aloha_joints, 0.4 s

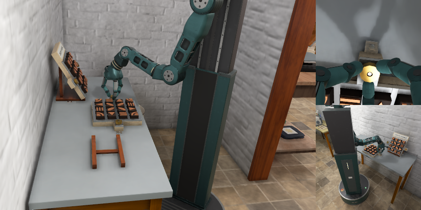R joints 94 12 94 16 -69 156, 80 -433 48, 0 0 -100, -34 94 0, 26, tips 0 -18 152, 19 11 152, -20 12 154. Torso joints 733. Base. Camera 1215 411 637, -81 -41 -41, -49 87 9
[1.638, 0.209, 1.639, 0.284, -1.203, 2.716, 0.18, 0.000, -0.018, 0.152, 0.019, 0.011, 0.152, -0.020, 0.012, 0.154, 0.733, 0.000, 0.000, 0.000]

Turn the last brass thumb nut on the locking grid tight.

[1.637, 0.212, 1.673, 0.272, -1.241, 2.736, 0.34, 0.000, -0.036, 0.152, 0.032, 0.019, 0.152, -0.030, 0.018, 0.153, 0.733, 0.000, 0.000, 0.000]
